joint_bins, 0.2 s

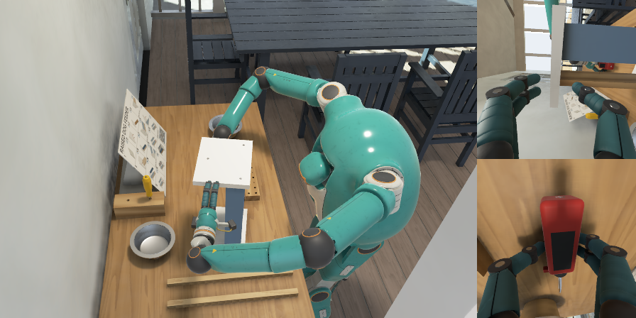R joints 71 65 -84 100 -112 69 -122, 466 -317 22, 11 -17 -98, 99 -2 12, 42, tips 0 -25 142, 12 35 148, -12 35 148. L joints 98 63 -107 69 25 84 66, 508 135 368, -22 -98 0, 0 0 -100, 49, tips 0 33 145, 12 -33 147, -12 -32 147. Torso joints 478. Base. Camera 566 958 1283, -11 -72 -68, -99 12 4

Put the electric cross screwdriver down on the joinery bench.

128 128 128 128 128 128 128 129 128 115 130 128 130 127 128 130 127 128 128 128 128 128 128 128 99 128 128 128 128 128 128 128 128 128 128 128 128 128
